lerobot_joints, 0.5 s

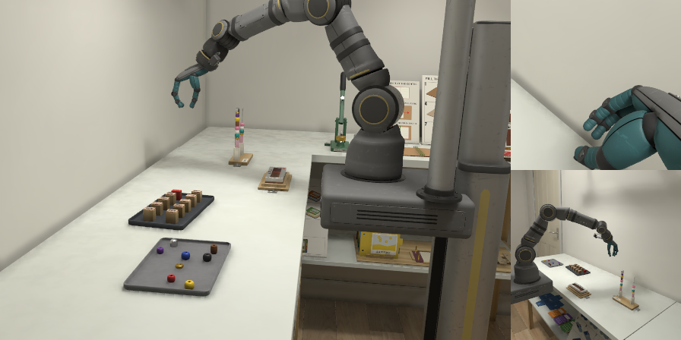R joints 16 24 -15 86 32 39 -43, 558 -196 1004, 1 0 -100, 100 -8 1, 18, tips 13 24 104, 20 55 105, 5 55 105. Torso joints 517. Base. Camera 182 1262 1174, 12 -97 -23, -99 -13 3
{"j1.pos": 15.6, "j2.pos": 24.0, "j3.pos": -14.8, "j4.pos": 86.4, "j5.pos": 32.1, "j6.pos": 39.0, "j7.pos": -42.6, "grip.pos": 22, "thumb_x.pos": 12.7, "thumb_y.pos": 24.0, "thumb_z.pos": 104.4, "index_x.pos": 19.8, "index_y.pos": 54.7, "index_z.pos": 105.2, "middle_x.pos": 5.3, "middle_y.pos": 54.8, "middle_z.pos": 105.1, "t1.pos": 517.2, "forward.pos": 0.0, "left.pos": 0.0, "turn_left.pos": 0.0}

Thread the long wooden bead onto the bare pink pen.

{"j1.pos": 1.4, "j2.pos": 17.5, "j3.pos": -11.0, "j4.pos": 95.1, "j5.pos": 25.0, "j6.pos": 34.0, "j7.pos": -33.6, "grip.pos": 22, "thumb_x.pos": 12.7, "thumb_y.pos": 24.4, "thumb_z.pos": 105.1, "index_x.pos": 19.8, "index_y.pos": 55.0, "index_z.pos": 105.2, "middle_x.pos": 5.2, "middle_y.pos": 55.1, "middle_z.pos": 105.1, "t1.pos": 517.2, "forward.pos": 0.1, "left.pos": -0.1, "turn_left.pos": 0.0}
